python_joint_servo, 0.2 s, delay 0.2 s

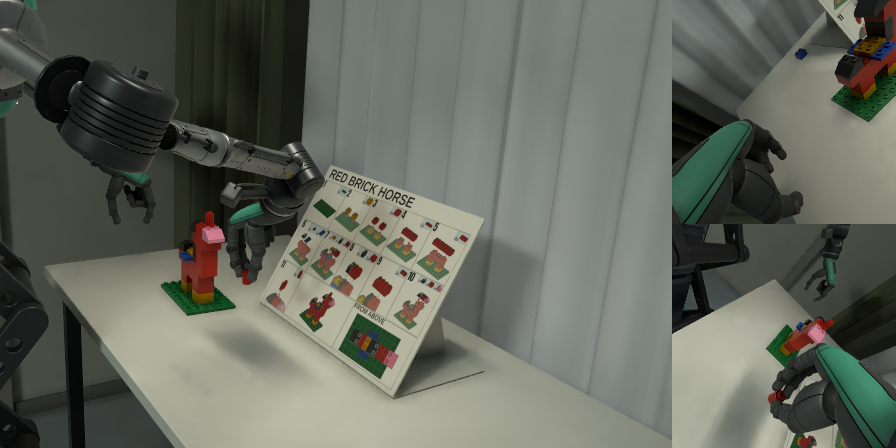R joints 55 60 -74 92 113 -62 -86, 419 -205 142, 5 7 -100, -18 98 6, 8, tips 15 35 124, 24 59 125, 7 57 126, -10 41 57, -21 41 52. L joints 29 84 -70 127 18 -38 66, 351 274 107, 0 0 -100, -98 19 0, 28, tips 15 -17 124, 15 -77 125, 7 -44 74, -10 -40 66, -21 -39 60. Torso joints 341. Camera -11 -1219 537, 48 83 -27, 87 -49 6
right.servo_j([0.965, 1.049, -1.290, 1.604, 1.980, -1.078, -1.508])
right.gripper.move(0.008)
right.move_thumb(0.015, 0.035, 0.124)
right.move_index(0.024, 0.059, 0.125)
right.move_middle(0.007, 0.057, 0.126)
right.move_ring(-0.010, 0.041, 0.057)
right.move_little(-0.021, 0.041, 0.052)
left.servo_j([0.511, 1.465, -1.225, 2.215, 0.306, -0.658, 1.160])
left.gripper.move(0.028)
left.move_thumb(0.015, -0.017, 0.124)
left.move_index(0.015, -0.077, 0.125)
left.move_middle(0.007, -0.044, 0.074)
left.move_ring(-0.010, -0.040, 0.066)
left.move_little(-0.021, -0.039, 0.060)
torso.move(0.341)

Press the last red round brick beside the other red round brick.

right.servo_j([1.058, 0.937, -1.311, 1.754, 1.935, -1.063, -1.344])
right.gripper.move(0.000)
right.move_thumb(0.015, 0.045, 0.121)
right.move_index(0.022, 0.053, 0.123)
right.move_middle(0.006, 0.051, 0.122)
right.move_ring(-0.010, 0.044, 0.055)
right.move_little(-0.021, 0.041, 0.051)
left.servo_j([0.511, 1.466, -1.224, 2.216, 0.307, -0.658, 1.160])
left.move_little(-0.022, -0.040, 0.059)
